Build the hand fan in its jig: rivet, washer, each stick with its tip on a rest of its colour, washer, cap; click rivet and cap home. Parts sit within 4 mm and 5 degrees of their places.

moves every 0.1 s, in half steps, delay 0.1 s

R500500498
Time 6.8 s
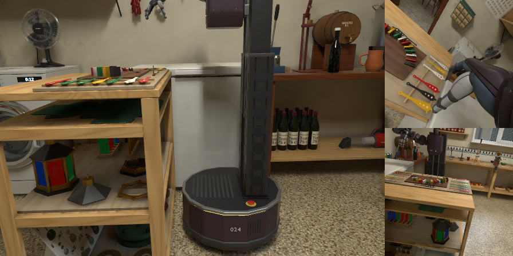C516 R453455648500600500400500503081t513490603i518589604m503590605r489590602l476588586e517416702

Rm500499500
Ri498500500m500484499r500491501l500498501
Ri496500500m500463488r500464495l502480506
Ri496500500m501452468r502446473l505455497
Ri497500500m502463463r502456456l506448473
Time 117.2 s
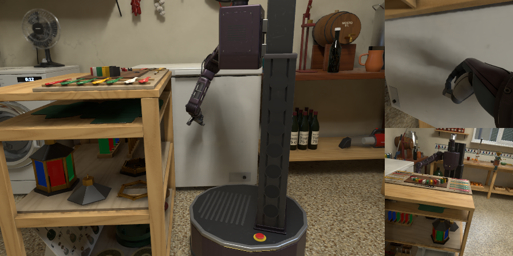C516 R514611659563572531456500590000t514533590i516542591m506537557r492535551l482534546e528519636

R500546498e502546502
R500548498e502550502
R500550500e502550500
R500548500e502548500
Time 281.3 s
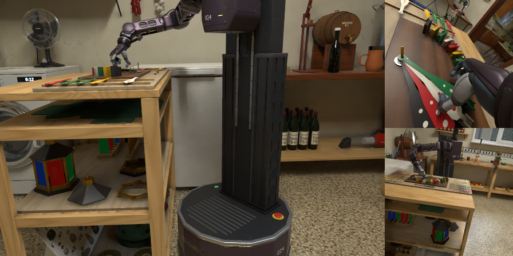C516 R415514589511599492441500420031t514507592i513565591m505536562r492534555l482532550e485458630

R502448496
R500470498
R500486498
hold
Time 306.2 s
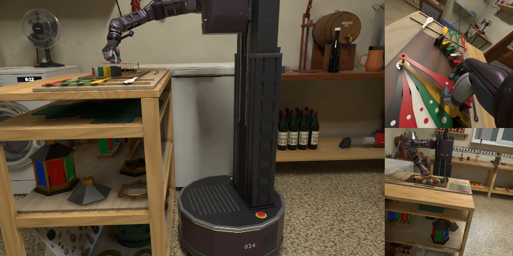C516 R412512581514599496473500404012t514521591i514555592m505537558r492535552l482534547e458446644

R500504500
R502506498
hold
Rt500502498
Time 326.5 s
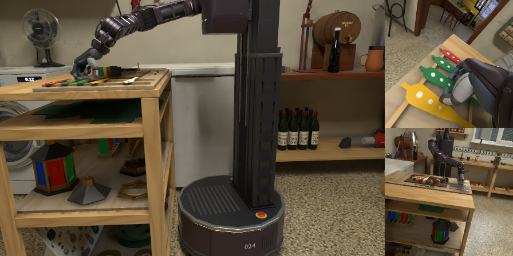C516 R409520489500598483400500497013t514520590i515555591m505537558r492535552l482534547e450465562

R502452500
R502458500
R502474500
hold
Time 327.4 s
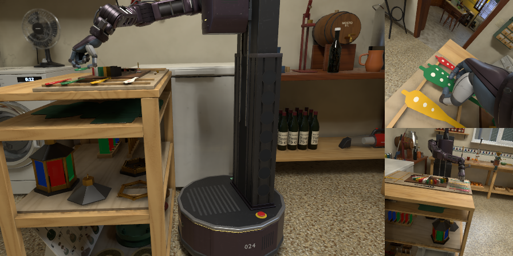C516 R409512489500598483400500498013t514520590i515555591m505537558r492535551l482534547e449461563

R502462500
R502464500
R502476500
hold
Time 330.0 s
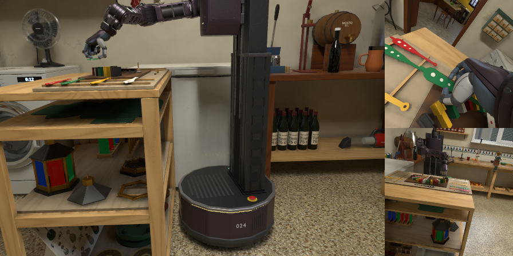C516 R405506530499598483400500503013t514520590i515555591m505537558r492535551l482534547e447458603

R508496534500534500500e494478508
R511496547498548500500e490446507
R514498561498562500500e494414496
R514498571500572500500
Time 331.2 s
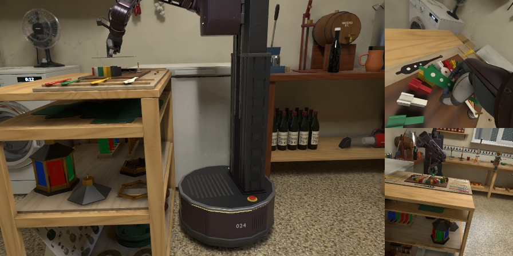C516 R410505566480598494471500596013t514520590i515555591m505537558r492535551l482534547e451426596

R506512526500530500500e502506494
R505514512500514500500
R504510504
hold
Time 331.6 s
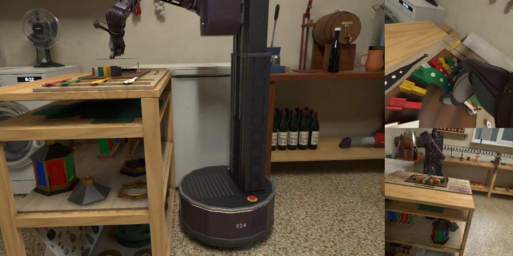C516 R411508571479598497489500599013t514520590i515555591m505537558r492535551l482534547e451428596

R502500500502500500500
hold
hold
hold
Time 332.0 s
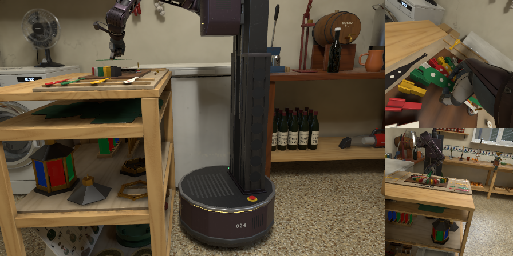C516 R411508571479598498489500599013t514520590i515555591m505537558r492535551l482534547e452428595

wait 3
R502506502498500502500
R502514504
R502516504e492514508
R502514500e492518504
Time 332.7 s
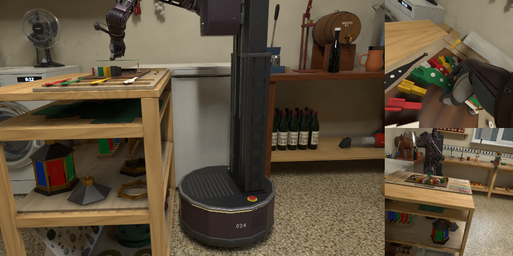C516 R411510572479598497489500599013t514520590i515555591m505537558r492535551l482534547e451429596

R502514500e494516504
R502516500e496516500
R502512500
hold
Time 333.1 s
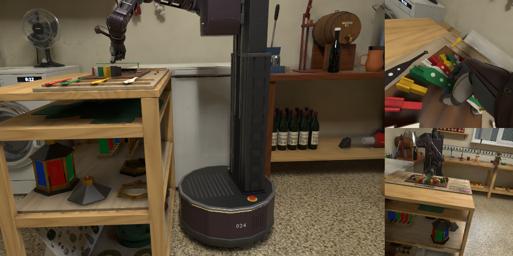C516 R411513572479598497489500599013t514520590i515555591m505537558r492535551l482534547e450432597

hold
hold
hold
R502510498500500502500
R502518498
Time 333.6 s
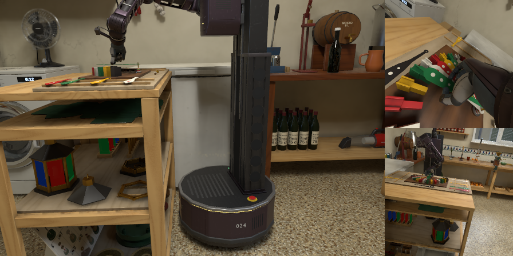C516 R411514571478598497489500599013t514520590i515555591m505537558r492535551l482534547e450433596

R502520498
R502514500
hold
hold
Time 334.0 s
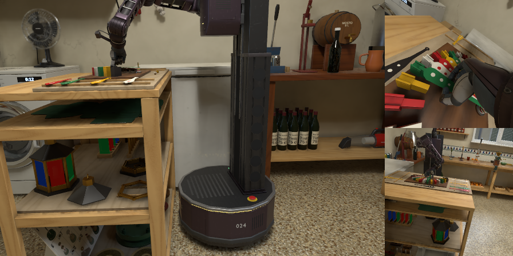C516 R411517571478598497489500599013t514520590i515555591m505537558r492535551l482534547e450435596

hold
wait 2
Ri500498500
Rt501500500i500499500
Rt500498500i500502500
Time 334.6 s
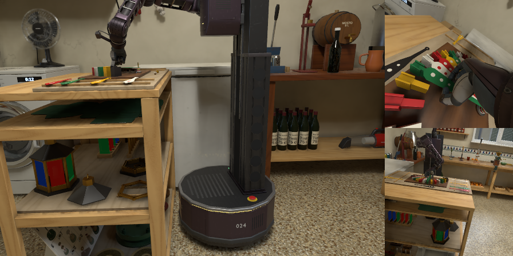C516 R411517571478598497489500599013t514520590i515555592m505537558r492535551l482534547e450435596

Rt499495500i499505500
Rt499492500i499510500m500500501r500500501l500500501
Rt499495500m500500502r500500502
Rm500500503r500499503l500499502
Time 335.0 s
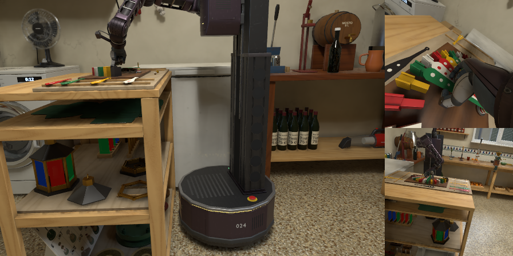C516 R411517571478598497489500599024t514514590i514563592m505537559r492535552l482534547e450435596

Rm500500503l500499502
Rr500500502
Rr500500501l500500501
Rr500500501
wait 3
R502494500
R502486500
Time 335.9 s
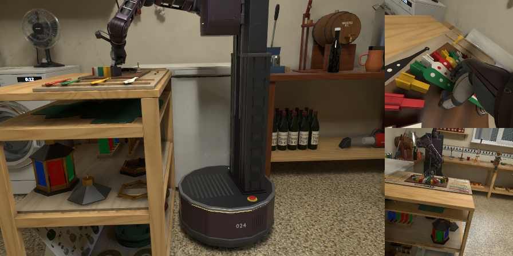C516 R411517571478598497489500599025t513514590i514565592m505537562r492534555l482533550e450435596

R502472502
R502456504500498500500
R497450520500490500500
R492454543502478500500e487450557
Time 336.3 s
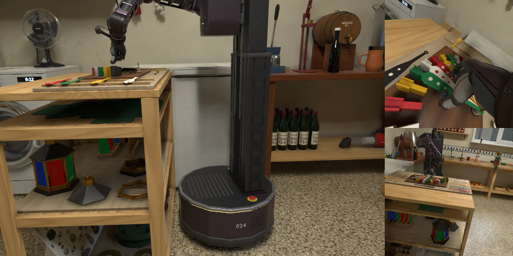C516 R410510573478597497486500599025t513514590i514565592m505537562r492534555l482533550e450429599

R486468573502464498500e477454593
R478482601502450498500e477454620
R473492624500440498500e481462647
R474498636500434498500e492472665
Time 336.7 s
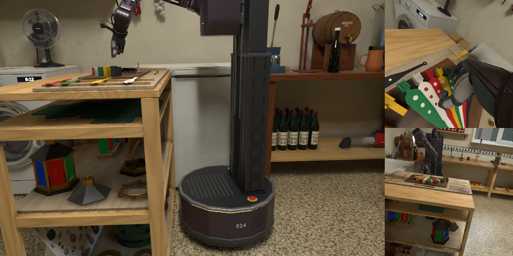C516 R405505593482598490452500588025t513513590i514565592m505537562r492534555l482533550e446420620

R476500638502432498500e503498688
R476500636502432498500e522522703
R474498634502432500500e544550712
R472498636502432500500e570566706
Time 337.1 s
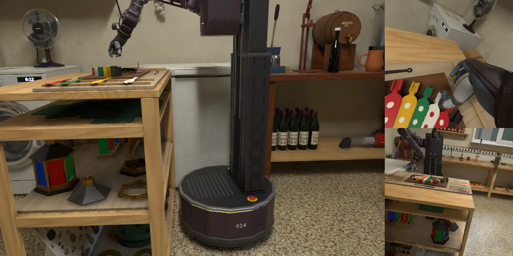C516 R400506619489598484418501558025t513514590i514565592m505537562r492534555l482533550e449423657

R472500638502432502500e589574683
R472502638502434502500e599574650
R474512632504436502500e591566611
R475528620504440500500e566558570
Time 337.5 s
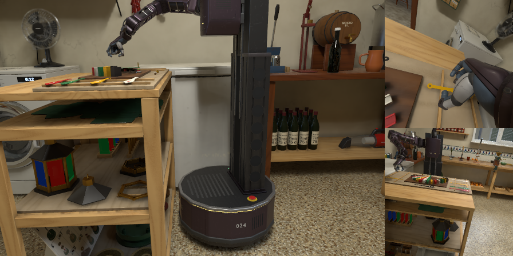C516 R395507642496598482403500523025t513514590i514565592m505537562r492534555l482533550e465436687

R479542593504452502500e536546536
R486552565502468502500e517542517
R492550537502482502500e502532504
R497538514e498522496
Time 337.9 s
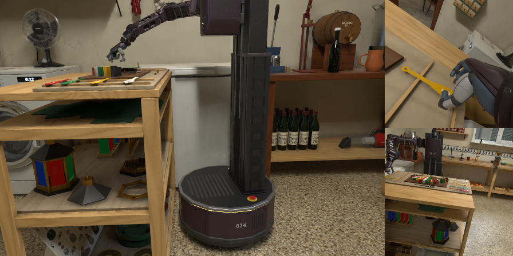C516 R392517657500598482400500498025t513514590i514565592m505537562r492534555l482533550e470444692

R500522502500496500500e496514494
hold
R504502498
hold
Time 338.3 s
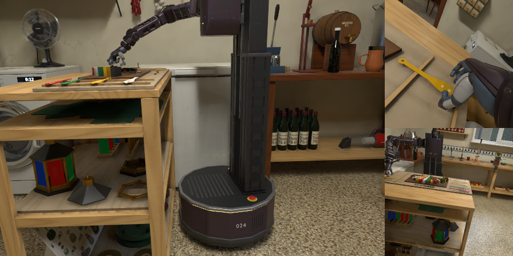C516 R392519657500598482400500497025t513514590i514565592m505537562r492534555l482533550e470446692

hold
hold
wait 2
R502512498t500504500i500495500
R502526496502502500500
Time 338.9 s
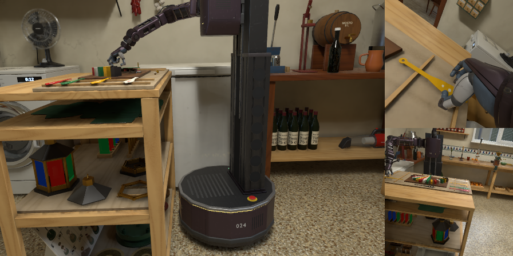C516 R392520657500598482400500497022t513515590i514562592m505537562r492534555l482533550e470446692

R502528498t500504500i500495500
R502520498i501495500
Rt501502500i501495500
Ri501495500
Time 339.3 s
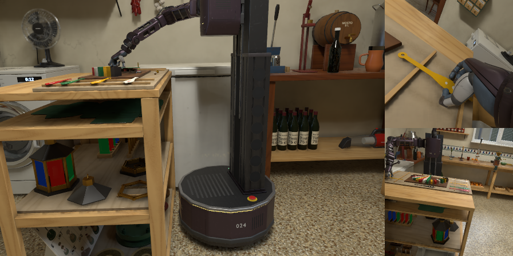C516 R392524657500599483400500498015t514519590i515556592m505537562r492534555l482533550e469448691

Rt501503500i501495500
Rt500504500i500495500
Rt499500500i500499500
Rt500502499i500498498m500500499r500500499l500500499
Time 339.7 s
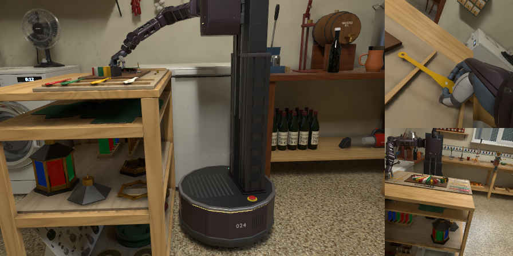C516 R392524657500599483400500498013t514520591i515554592m505537562r492534555l482533550e469448691

Ri500498498m500500498r500500498l500500498
Rt500503499i500497499m500500497
Rr500500498
R500498498m500500498r500500498l501501499
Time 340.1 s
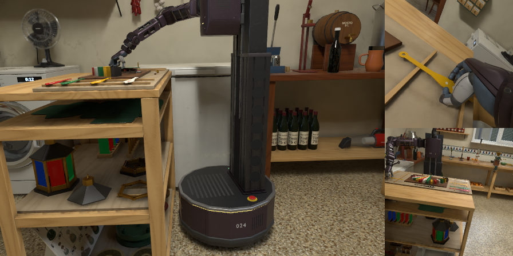C516 R392524657500599483400500498013t514521591i514555592m505537559r492534553l482533548e469448691

R500490498r500501498
R500480498
R502464498
R502454498
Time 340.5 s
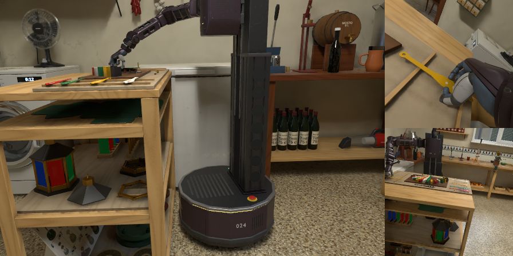C516 R392520657500599483400500498012t514521591i514555592m505537558r492535552l483534547e469447691

R502452498
R502458498
R502474498
hold
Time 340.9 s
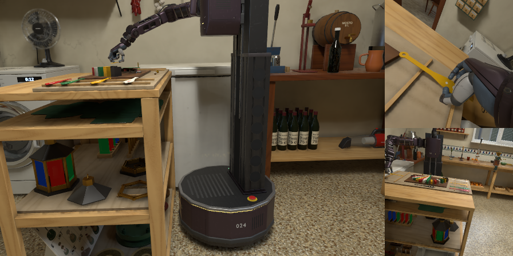C516 R392513657500599483400500498012t514521591i514555592m505537558r492535552l483534547e471445693

hold
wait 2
R502490496500498500500
R503480488500494500500
R508466467500482500500e500482498
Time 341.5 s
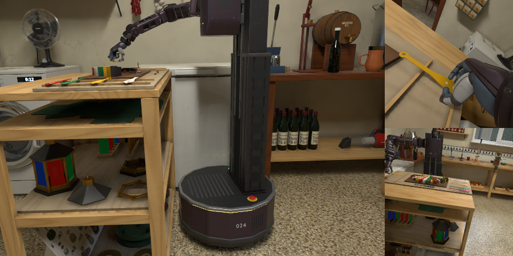C516 R392512656500599483400500497012t514521591i514555592m505537558r492535552l483534547e472444693

R513460443500468500500
R519466411500450500500
R523480386500434500500
R526492370500424500500
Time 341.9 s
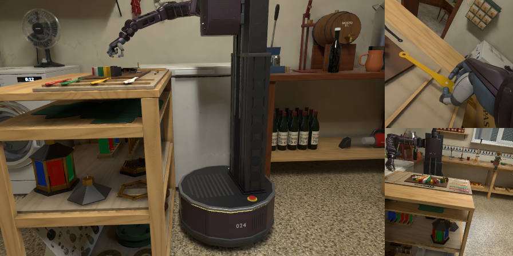C516 R395505644504599484404500473012t514521591i514555592m505537558r492535552l483534547e469441691

R528496362500420500500
R530498360500420500500e443514443
R530500360500420500500e440514431
R530500362500420500500
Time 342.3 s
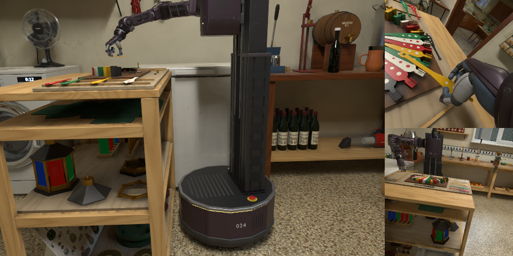C516 R400505619512599489430500429012t514521591i514555592m505537558r492535552l483534547e458443680

R530500362500420500500
R528498364498422500500
R530498364498422500500e443524381
R530500366500424500500
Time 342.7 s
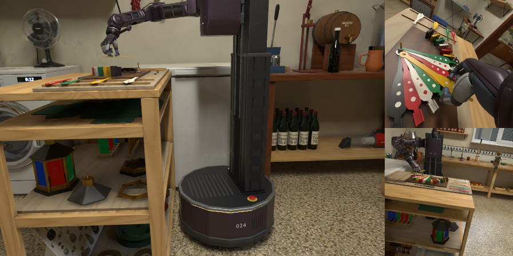C516 R406505593517599496476500403012t514521591i514555592m505537558r492535552l483534547e446449660

R528500370500426502500
R526504392500438502500
R519510421500454502500
R513512453500472500500
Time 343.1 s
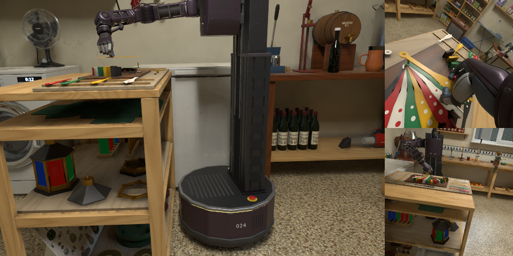C516 R411506570516599504521500402012t514521591i514555592m505537558r492535552l483534547e441453636

R507514478500486500500
R504508492
hold
hold
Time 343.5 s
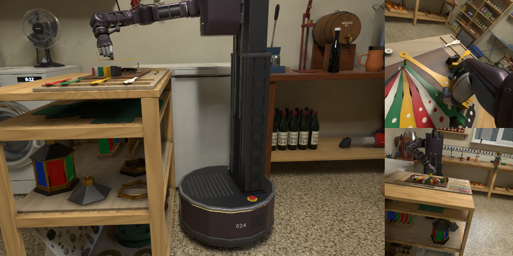C516 R412508566516599505531500405012t514521591i514555592m505537558r492535552l483534547e441454631

hold
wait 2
R502508498
R500514496
R502518496
